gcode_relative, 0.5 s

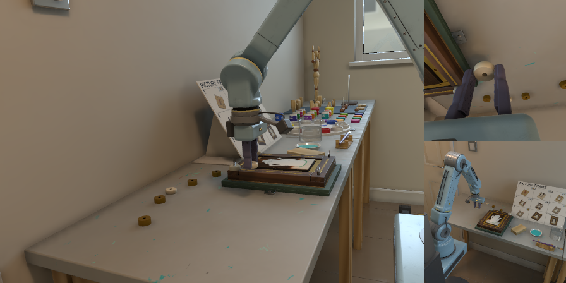R 475 -23 93, 0 0 -100, 0 100 0, 28. Base. Camera 203 691 304, 44 -87 -20, -90 -43 -7

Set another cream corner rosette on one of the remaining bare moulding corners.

G91 G1 X-87.4 Y-73.6 Z-2.2 A0.0 B0.0 C0.0 S0.1
